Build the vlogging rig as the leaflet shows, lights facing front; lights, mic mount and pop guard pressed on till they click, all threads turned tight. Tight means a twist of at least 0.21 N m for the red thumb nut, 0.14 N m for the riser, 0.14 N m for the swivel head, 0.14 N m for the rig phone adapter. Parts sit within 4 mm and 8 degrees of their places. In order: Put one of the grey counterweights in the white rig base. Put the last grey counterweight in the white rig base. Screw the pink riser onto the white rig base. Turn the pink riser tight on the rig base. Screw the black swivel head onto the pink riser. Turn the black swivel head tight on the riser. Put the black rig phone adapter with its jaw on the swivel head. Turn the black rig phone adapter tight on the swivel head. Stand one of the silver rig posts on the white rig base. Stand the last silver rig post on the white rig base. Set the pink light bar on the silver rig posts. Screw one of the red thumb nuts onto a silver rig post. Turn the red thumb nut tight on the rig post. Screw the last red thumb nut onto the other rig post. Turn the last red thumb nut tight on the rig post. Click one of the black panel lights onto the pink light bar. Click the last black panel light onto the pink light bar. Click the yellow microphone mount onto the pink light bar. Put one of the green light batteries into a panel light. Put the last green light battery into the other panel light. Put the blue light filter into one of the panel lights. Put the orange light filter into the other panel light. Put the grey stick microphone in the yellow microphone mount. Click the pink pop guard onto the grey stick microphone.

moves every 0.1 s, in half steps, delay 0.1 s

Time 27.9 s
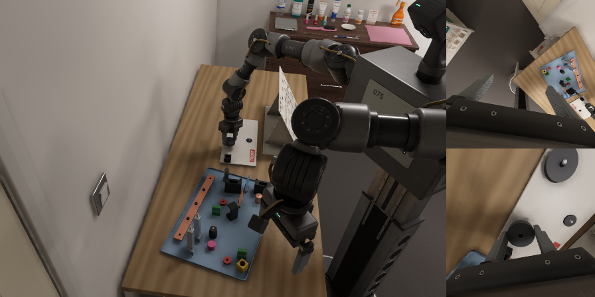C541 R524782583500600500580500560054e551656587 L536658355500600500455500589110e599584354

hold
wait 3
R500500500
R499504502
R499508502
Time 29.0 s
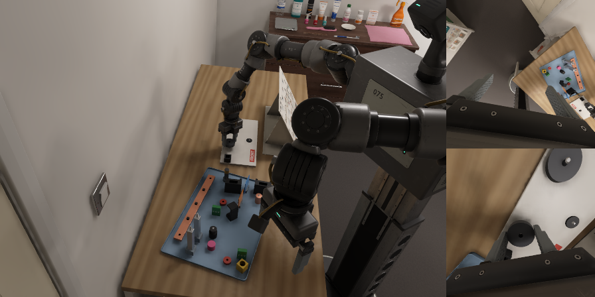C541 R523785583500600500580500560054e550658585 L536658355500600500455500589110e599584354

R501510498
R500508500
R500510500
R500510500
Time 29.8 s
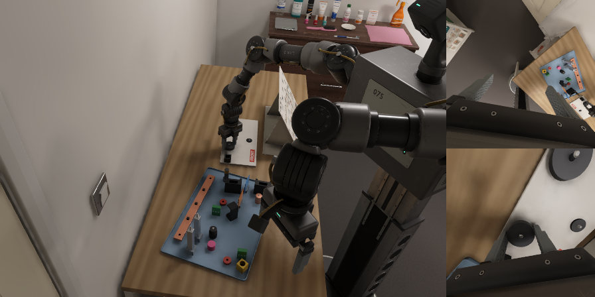C541 R523789583500600500580500560054e549662583 L536658355500600500455500589110e599584354

hold
hold
hold
hold
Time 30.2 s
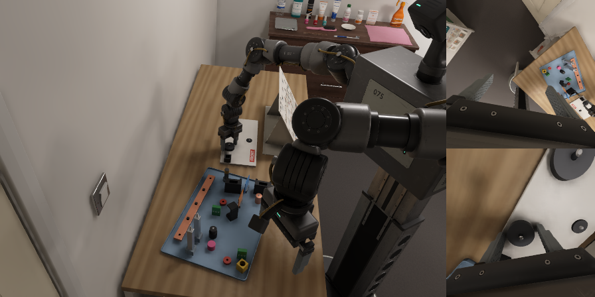C541 R523790583500600500580500560067e549663583 L536658355500600500455500589110e599584354

R501476498500498500500
R504454491500490500500
R511436464500466500500
R523436432500442500494
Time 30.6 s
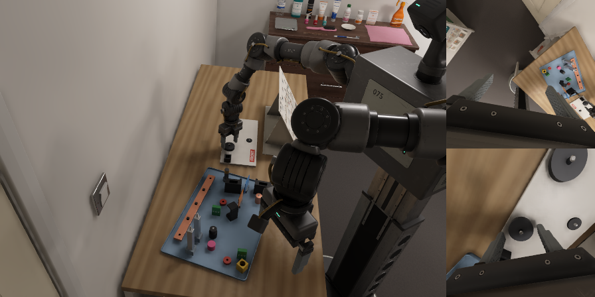C541 R524785582500600500577500563067e550659585 L536658355500600500455500589110e599584354

R533444402500432500500
R540456385500434500487
R542466374500442500500
R543472373501446498493
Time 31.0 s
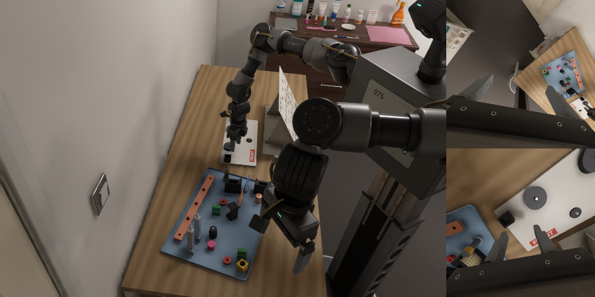C541 R530774563499600500543500590054e552652588 L536658355500600500455500589110e599584354

R543478373499450497500e460514466
R544484371498450499500
R544486371500450500500
R547490370500450500500
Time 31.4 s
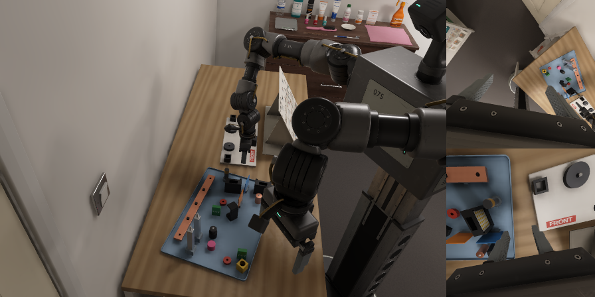C541 R539770538500600500510500600047e546654583 L536658355500600500455500589110e599584354

R545494369500448500500
R544502371499444497500
R541510379501436498500e433552377
R537518393500432500500e445548376
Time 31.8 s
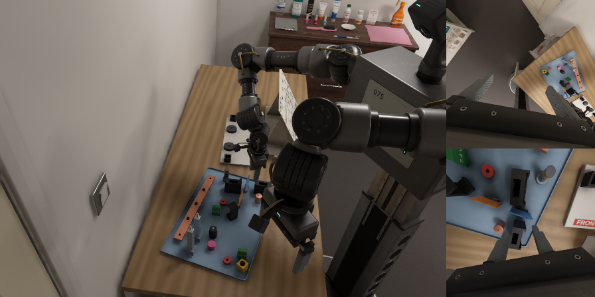C541 R548769513500600500473500596047e533664566 L536658355500600500455500589110e600584354

R527528427500442500500
R514538461500460500500
R505538489500480500500
R502530497
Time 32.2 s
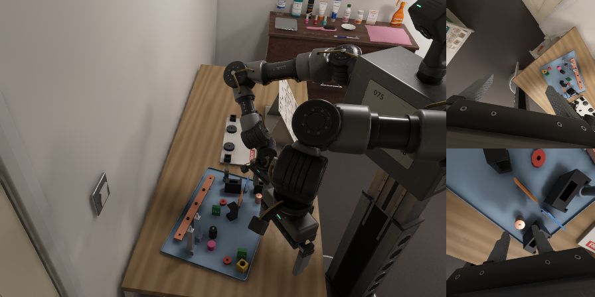C541 R552775500500600501442499581047e526672548 L536659354500600500455500589110e599584354

R501518498
R501510498
hold
hold
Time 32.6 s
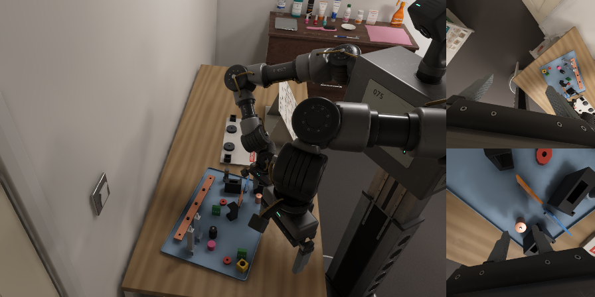C541 R552779500500600500440500580047e527675546 L536658355500600500455500589110e599584354

R500500500
hold
hold
hold
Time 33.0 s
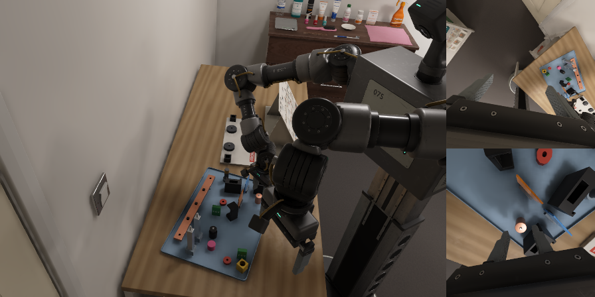C541 R552779500500600500441500580047e527675547 L536658355500600500455500589110e600584354

R500518500
R499536502
R501550503
R502552501
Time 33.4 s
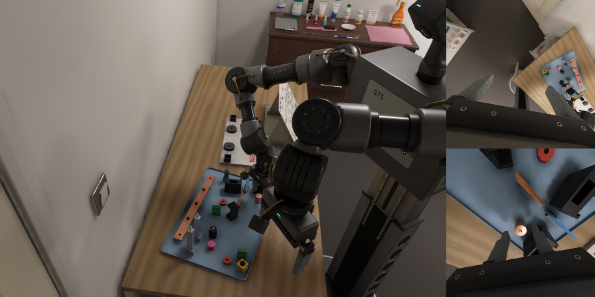C541 R552784500500600500441500580047e528677546 L536658354500600500455500589110e599584354

R500542500
R500528500
R500514500
hold
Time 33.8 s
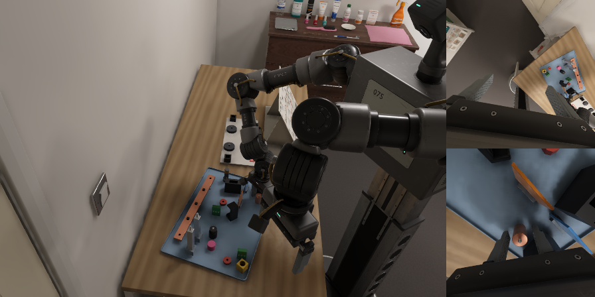C541 R552791500500600500441500580047e530682545 L536658355500600500455500589110e600584354

R500500500
R500498500500500500469
hold
hold
hold
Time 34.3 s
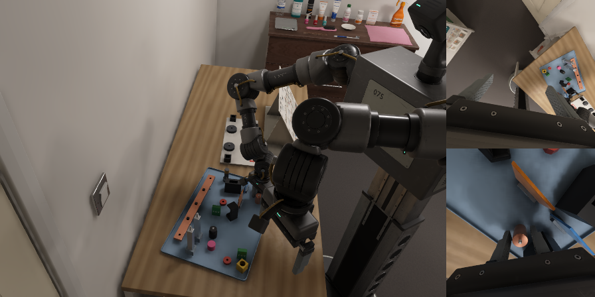C541 R552791500500600500441500580032e530682545 L536658355500600500455500589110e599584354

hold
hold
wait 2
R500476500
R502448501500498500500
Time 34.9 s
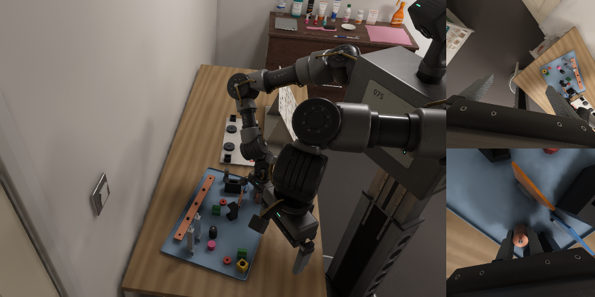C541 R552791500500600500441500580026e530682545 L536658355500600500455500589110e599584354

R499414504500494500500
R501400517500486500500e480434527
R498418558500470500500
R498452602501458498500
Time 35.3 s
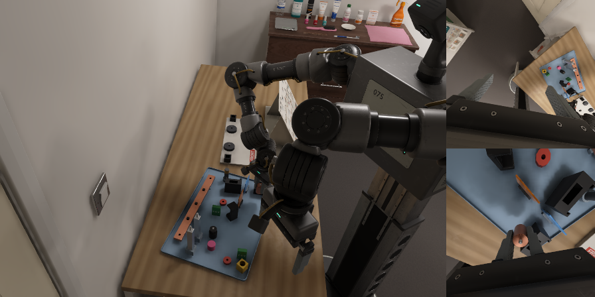C541 R552775502499600499435500576026e528674549 L536658354500600500455500589110e599584354

R498478630501456498500
R498490638500460500500
R500498639500464500500
R498500635500468500500
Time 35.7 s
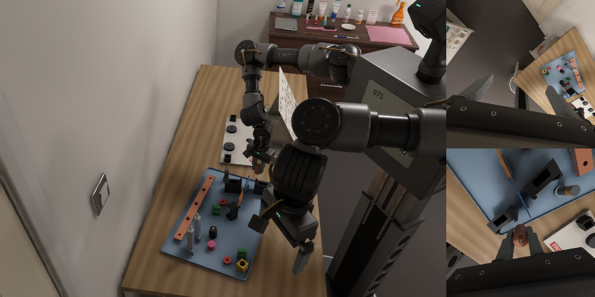C541 R551770527500600500417500555026e537662571 L536658355500600500455500589110e599584354

R496502634500470500500
R496504634500470500500
R496510634500470500500
R496512634499470502500
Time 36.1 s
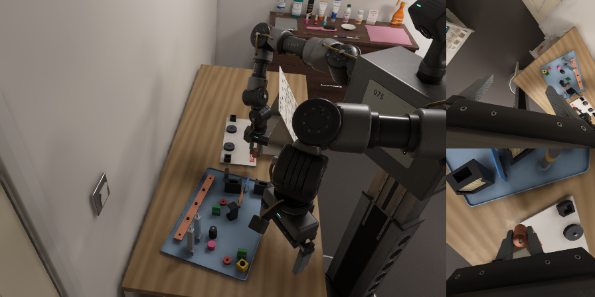C541 R551771553501600500407500537026e553652589 L536658354500600500455500589110e600584354

R496514636499468502500
R497516632500466500500
R497522628500464500500
R496528622500462500500
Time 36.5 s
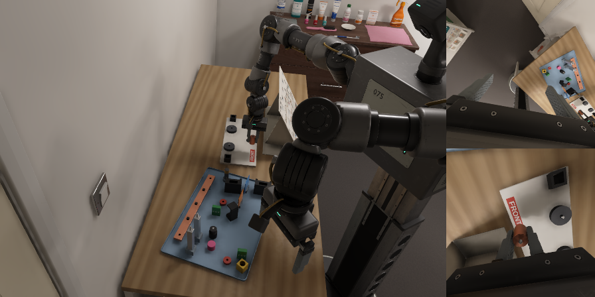C541 R550775579500600500401500516026e562646595 L536658355500600500455500589110e599584354

R499532593502460501500
R498534561502462501500
R500532533502476501500
R498526518500490500500
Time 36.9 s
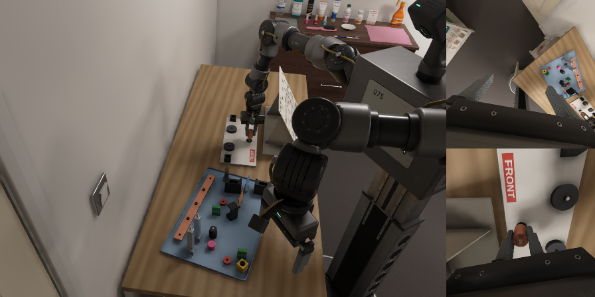C541 R549781596500600500400500490026e561648595 L536658355500600500455500589110e600584354

R500518507
R501510503
hold
hold
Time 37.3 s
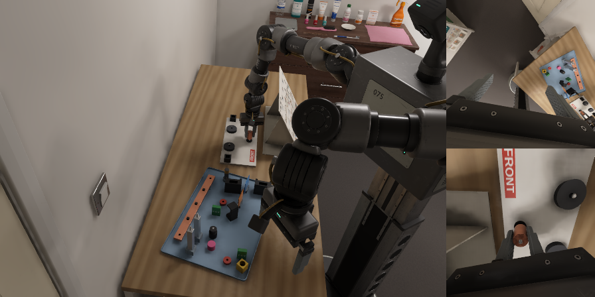C541 R549784598500600500401500488026e559652593 L536658355500600500455500589110e600584354

hold
R500502500
R502504501
R502506501
R502506501
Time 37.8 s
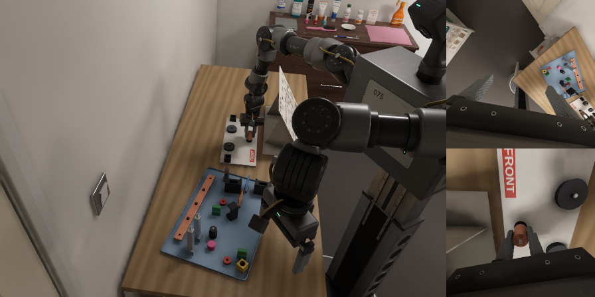C541 R549785598500600500401500488026e559653593 L536658355500600500455500589110e600584354

R500508500
R500508500
R501506498
hold
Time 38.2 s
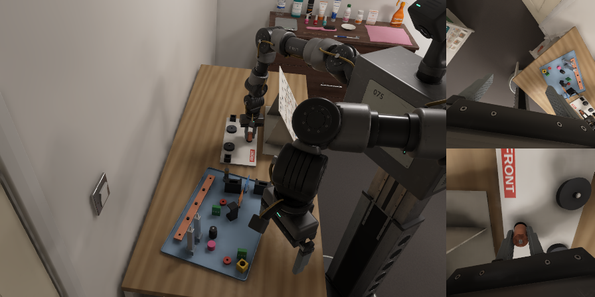C541 R549787598500600500401500488026e558654592 L536658355500600500455500589110e599584354

hold
hold
R500502500500548500500
R500502500500596500500
R501502498500626500500
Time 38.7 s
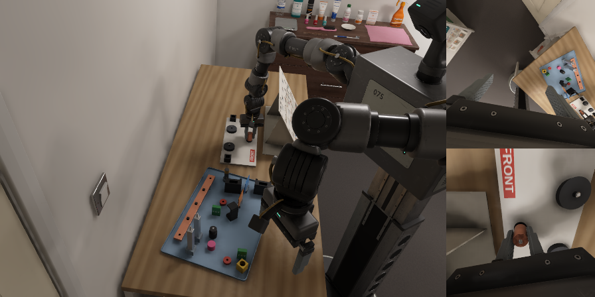C541 R549787598500600500400500497026e558655592 L536658355500600500455500589110e599584354

R503502499500628500500
R501502498500628500500
R501502498500628500500
R501502498500628500500
